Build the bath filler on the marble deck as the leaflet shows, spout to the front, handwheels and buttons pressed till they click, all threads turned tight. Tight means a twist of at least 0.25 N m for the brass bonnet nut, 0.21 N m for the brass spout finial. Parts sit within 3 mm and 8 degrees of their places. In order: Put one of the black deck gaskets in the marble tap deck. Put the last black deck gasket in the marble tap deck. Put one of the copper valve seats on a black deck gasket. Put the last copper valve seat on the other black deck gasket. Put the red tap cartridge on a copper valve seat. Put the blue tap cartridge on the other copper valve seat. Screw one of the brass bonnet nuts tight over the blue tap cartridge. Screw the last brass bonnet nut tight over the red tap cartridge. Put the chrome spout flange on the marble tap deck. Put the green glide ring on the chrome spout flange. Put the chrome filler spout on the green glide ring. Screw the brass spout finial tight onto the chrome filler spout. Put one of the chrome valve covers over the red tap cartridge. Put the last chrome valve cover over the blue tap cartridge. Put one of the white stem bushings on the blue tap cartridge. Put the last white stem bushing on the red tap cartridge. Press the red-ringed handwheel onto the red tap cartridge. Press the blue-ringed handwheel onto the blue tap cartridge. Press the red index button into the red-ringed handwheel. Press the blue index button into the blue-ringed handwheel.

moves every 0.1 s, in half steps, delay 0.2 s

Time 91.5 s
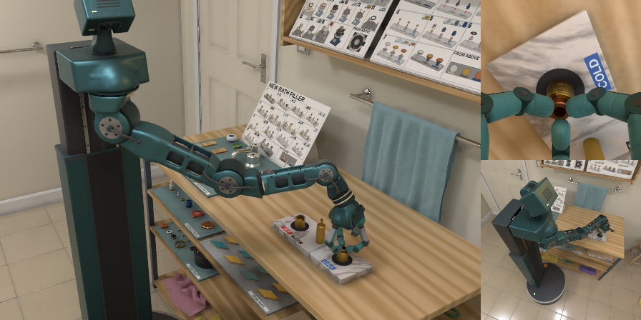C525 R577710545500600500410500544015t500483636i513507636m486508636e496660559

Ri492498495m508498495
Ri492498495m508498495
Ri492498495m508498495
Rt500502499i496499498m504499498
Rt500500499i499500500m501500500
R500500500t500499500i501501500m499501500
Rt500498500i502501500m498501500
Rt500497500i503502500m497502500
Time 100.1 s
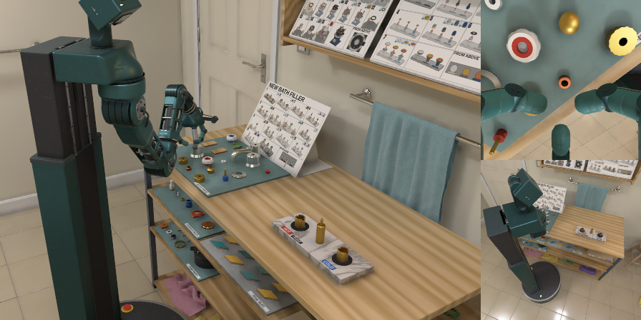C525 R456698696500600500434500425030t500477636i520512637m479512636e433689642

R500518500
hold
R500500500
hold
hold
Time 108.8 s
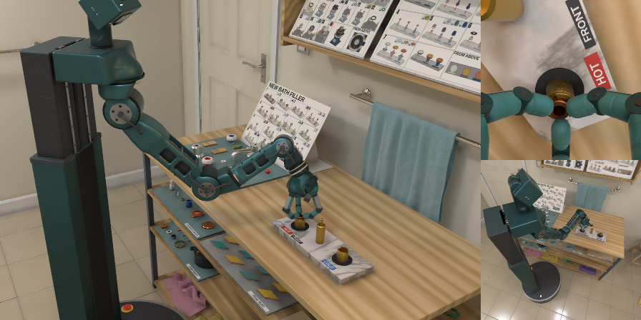C525 R551710590500600500410500544015t500483637i513508636m486508636e478683595

Rt500501500i498499499m502499499
Rt500499500i501500500m499500500
Rt500498500i501501500m499501500
Rt500497500i502501500m498501500
Rt500495500i506503500m495503500
hold
Rt500498499m497502500
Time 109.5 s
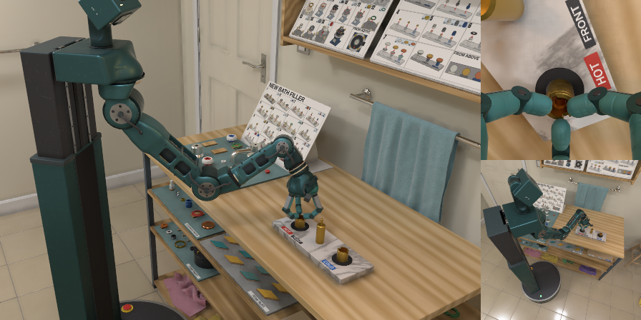C525 R551709590500600500410500544018t500481637i514508636m486508636e478683595

Rm498501501
hold
hold
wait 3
R499480499t500499500i502501500m498501500
R499458501
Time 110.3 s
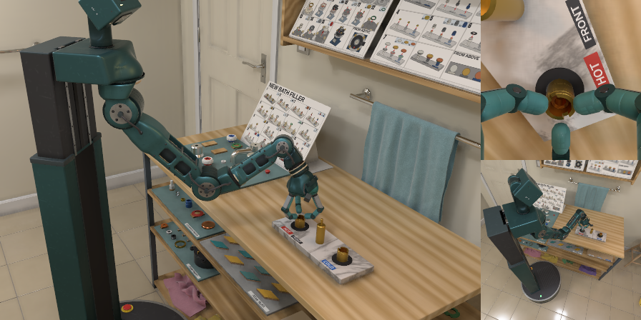C525 R551709590500600500410500544028t500478636i519511636m481511636e478683595

R498428507
R494414520
R486430552500498500500
R475462587500496500500
R468488608501494501500
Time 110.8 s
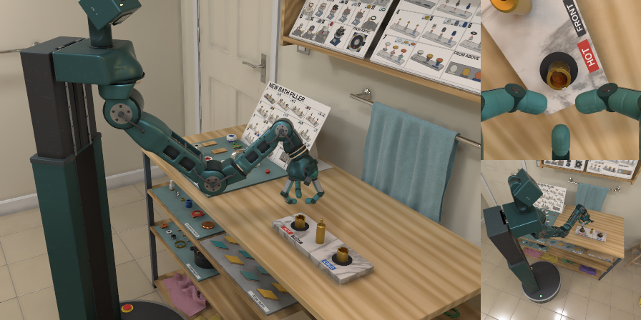C525 R551694592501600500410501544031t500477636i521512636m479512636e482679596

R463500612500492503500
R459506611499492501500
R456506611500492500500
R452508609501490501500
R451506605501490501500
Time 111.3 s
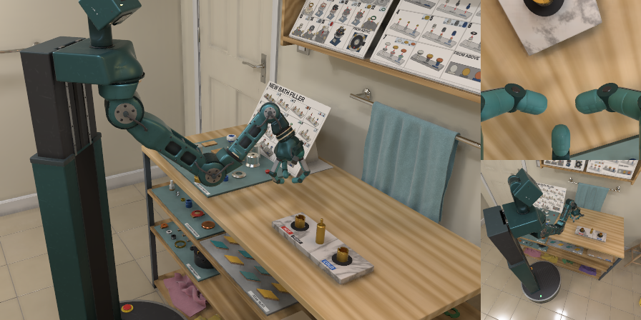C525 R542692620500600499408501539031t500477636i521512636m479512636e479679610

R448506605500490500500
R444504603500488500500
R440504602501488501500
R437504599501488501500
R434506599501488501500
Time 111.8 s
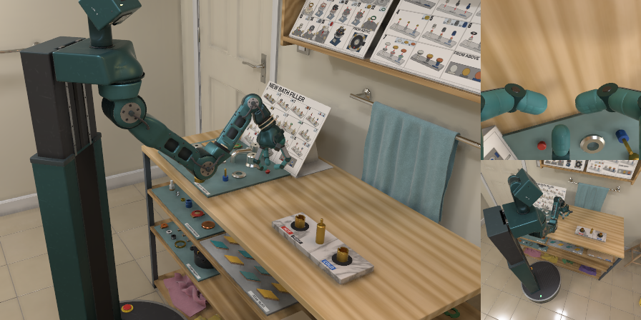C525 R528694647500600500405500530031t500477636i521512636m479512636e471681624

R433506595500486500500
R430504592500486500500
R427504592500486500500
R424504589501488501500
R422504586501488501500
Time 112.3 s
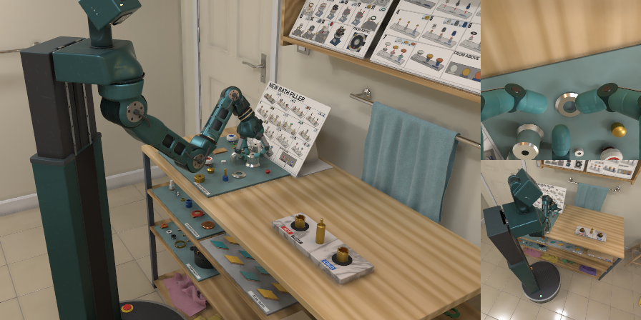C525 R510695672500600500402500519031t500477636i521512636m479512636e461681637

R420504584501488501500
R416504583500488500500
R413504580500488500500
R410506577500488500500
R410504574501490501500
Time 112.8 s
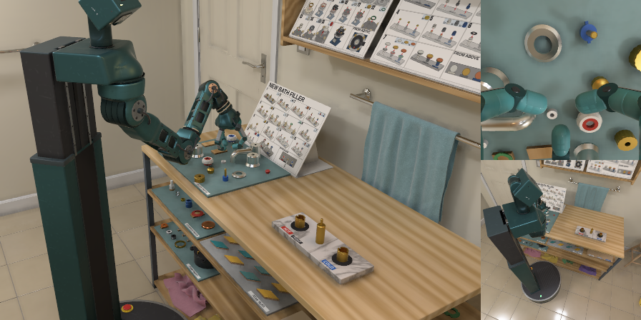C525 R490696694500600499400500508031t500477636i521512636m479512636e449678648

R409504573501490501500
R406504570501490501500
R404506567500492500500
R401506564501492499500
R399506563503494500500
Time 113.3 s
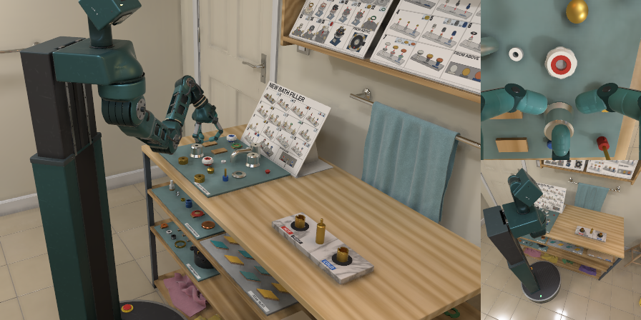C525 R466698713500600499400500499031t500477636i521512636m479512636e436674657

R398504558501496501500
R398506556501496501500
R403510549
R413516542
R444522526
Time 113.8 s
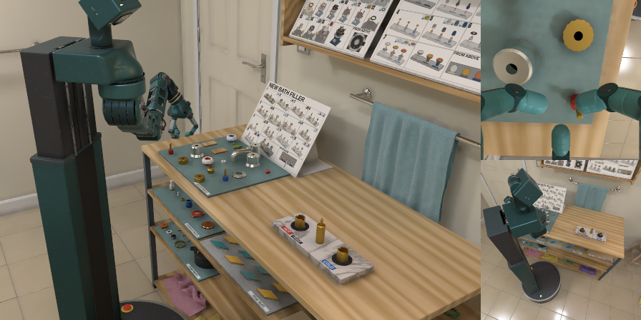C525 R439700729500600500400500494031t500477636i521512636m479512636e422665665

R477524511
R499516501
hold
hold
R500500500
